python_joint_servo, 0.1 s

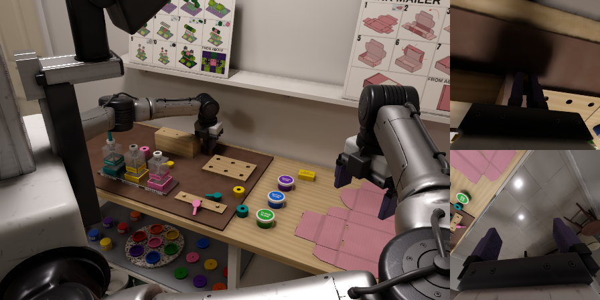R joints 109 36 -93 89 105 -98 54, 560 -187 327, 0 0 -100, 0 -100 0, 94. L joints 71 51 -77 52 77 -74 37, 628 552 48, 12 8 -99, 58 -82 0, 11. Torso joints 340. Base. Camera 70 -513 728, 44 74 -51, 87 -50 1
right.servo_j([1.894, 0.626, -1.631, 1.554, 1.830, -1.704, 0.938])
right.gripper.move(0.094)
left.servo_j([1.246, 0.899, -1.351, 0.916, 1.347, -1.298, 0.641])
left.gripper.move(0.011)
torso.move(0.340)
base.move(0.000, 0.000, 0.000)

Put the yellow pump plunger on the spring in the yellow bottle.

left.servo_j([1.253, 0.919, -1.349, 0.959, 1.344, -1.314, 0.662])
left.gripper.move(0.000)
